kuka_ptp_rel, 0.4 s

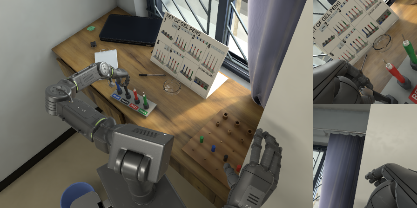R joints 54 143 14 123 -6 22 -153, 234 -121 1640, 53 74 -42, 65 -3 76, 81, tips 13 -10 103, 18 89 104, 3 90 105, -11 90 102, -24 88 86. L joints 83 119 -110 87 120 -33 -40, 245 668 1007, -1 0 -100, -98 -18 1, 7, tips 12 -29 104, 20 -48 106, 5 -49 105, -8 -34 52, -18 -34 47. Torso joints 842. Base. Camera 5 -275 2165, 22 53 -82, 87 -49 -8

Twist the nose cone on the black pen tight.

L: PTP_REL {A1 14.22, A2 -12.16, A3 -10.69, A4 -24.30, A5 11.31, A6 -32.30, A7 -45.33}
L: GRIP(0.0)
L: SET_thumb({thumb_x 0.2, thumb_y 1.8, thumb_z 1.0})
L: SET_index({index_x 0.5, index_y -2.0, index_z 0.8})
